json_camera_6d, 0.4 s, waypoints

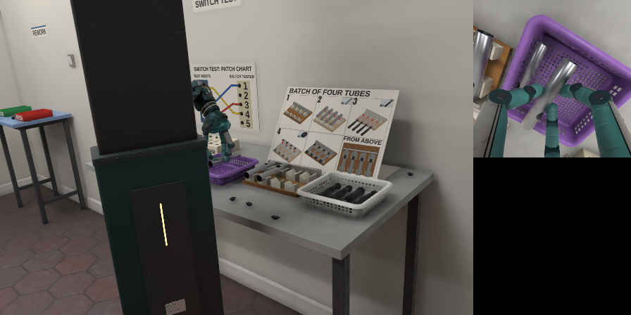R -50 0 1349, 17 96 21, -70 -4 71, 28, tips 0 -25 153, 18 11 151, -17 10 152. Base. Camera 458, -8 -95 -29
{"arm": {"position": [-0.050, 0.000, 1.349], "rotation": [-0.695, 0.268, -0.667, -0.699, -0.039, 0.714], "gripper": 0.028, "thumb": [0.000, -0.025, 0.153], "index": [0.018, 0.011, 0.151], "middle": [-0.017, 0.010, 0.152]}, "base": [0.000, 0.000, 0.000]}

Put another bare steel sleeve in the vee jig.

{"arm": {"position": [0.023, -0.060, 1.292], "rotation": [-0.699, 0.096, -0.709, -0.669, -0.438, 0.600], "gripper": 0.013, "thumb": [0.000, -0.018, 0.151], "index": [0.016, 0.007, 0.150], "middle": [-0.014, 0.007, 0.151]}, "base": [0.000, 0.000, 0.000]}
